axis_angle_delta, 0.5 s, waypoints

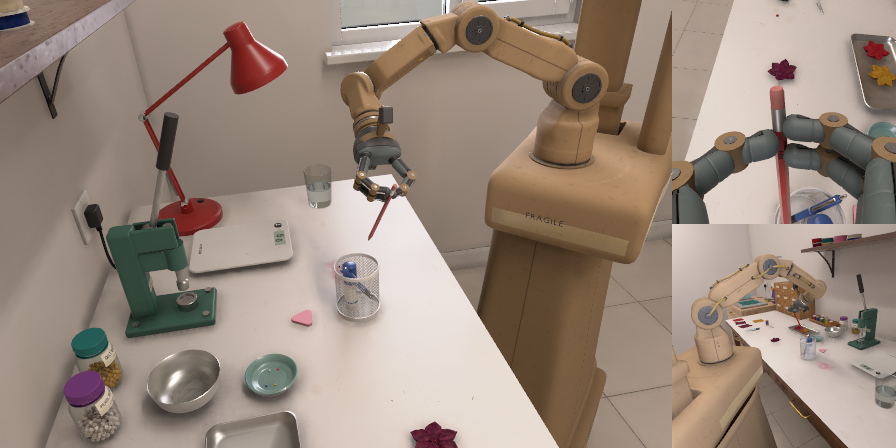R 461 -156 249, 61 61 -51, 75 -65 13, 1, tips 0 -10 108, 10 6 109, -10 6 109. Camera 1070 206 631, -68 -52 -51, -58 81 -6

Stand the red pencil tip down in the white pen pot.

position: 1.0 -1.1 -0.7; rotation: 0.33 -0.91 -0.25 8.9; gripper: 0.0; thumb: 0.0 0.6 -0.3; index: 0.0 -0.4 -0.2; middle: 0.0 -0.3 -0.2
